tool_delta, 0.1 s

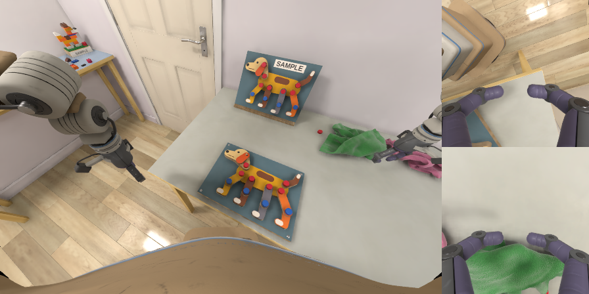R 622 492 294, 0 100 0, -99 0 -15, 30, tips 0 -24 130, 0 23 131. L -270 430 217, 0 100 0, -71 0 70, 31, tips 0 24 130, 0 -23 131. Base. Head 0 53. Camera 553, 0 80 59, 100 0 0

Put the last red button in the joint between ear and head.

R500500500500500500501t500499500i500501501 L500500500500500500501t500500500i500500500 B501495520 E501500
